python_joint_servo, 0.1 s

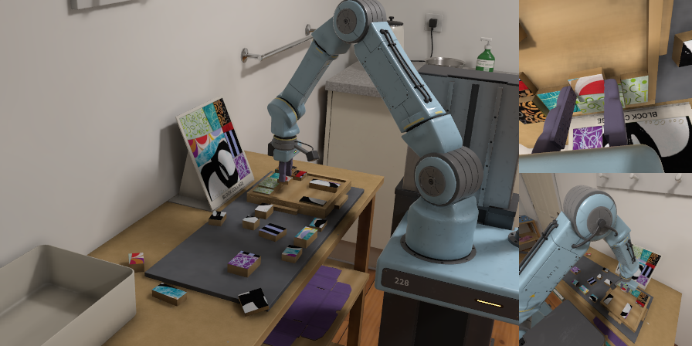R joints 115 39 5 110 -16 36 -24, -113 -456 81, 0 -1 -100, 100 0 0, 32. Torso joints 546. Camera 1424 166 757, -85 -38 -37, -42 91 3
arm.servo_j([1.999, 0.678, 0.091, 1.915, -0.274, 0.635, -0.422])
arm.gripper.move(0.032)
torso.move(0.546)

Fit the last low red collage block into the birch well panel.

arm.servo_j([2.005, 0.688, 0.089, 1.913, -0.273, 0.625, -0.424])
arm.gripper.move(0.023)
